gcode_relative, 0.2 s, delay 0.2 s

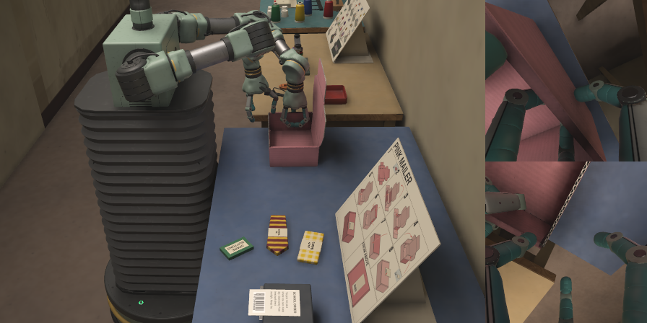R 365 178 84, 11 1 -99, -99 -2 -11, 83, tips 0 -51 145, 43 24 147, -43 24 147. L 495 178 25, -1 1 -100, -3 100 1, 7, tips 0 20 133, 6 -3 133, -7 -3 134. Base. Camera 433 -1546 980, -7 84 -54, 100 6 -4

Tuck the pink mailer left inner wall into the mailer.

T1 G91 G1 X2.1 Y-2.4 Z19.4 A0.0 B0.0 C0.0 S75.7
T1 M100 (thumb) 0.0 3.1 0.4
T1 M100 (index) -4.0 -2.0 0.0
T1 M100 (middle) 4.1 -2.2 0.1
T2 G91 G1 X0.0 Y0.0 Z0.0 A0.0 B0.0 C0.0 S3.4
T2 M100 (index) 1.3 0.1 0.3
